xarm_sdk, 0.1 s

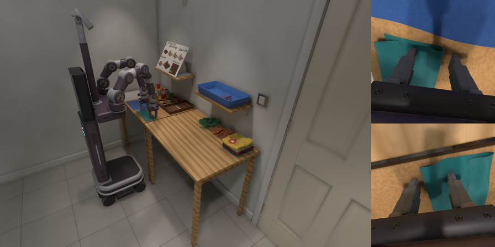R 402 -71 13, -3 3 -100, -100 1 3, 48. L 399 124 14, -4 -3 -100, 100 -1 -4, 58. Base. Camera -309 -1673 951, 48 72 -50, 83 -55 2
right.set_servo_cartesian([401.5, -70.8, 13.2, 178.5, 1.8, -90.5])
right.set_gripper_position(433)
left.set_servo_cartesian([399.1, 123.9, 13.8, -177.9, 1.9, 89.7])
left.set_gripper_position(524)
base.move(0.0, 0.0, 0.0)

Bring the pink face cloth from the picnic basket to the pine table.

right.set_servo_cartesian([404.8, -70.8, 10.6, 178.2, 2.1, -90.6])
right.set_gripper_position(396)
left.set_servo_cartesian([403.8, 124.3, 12.1, -177.5, 2.4, 89.7])
left.set_gripper_position(442)
base.move(0.1, 0.0, 0.0)
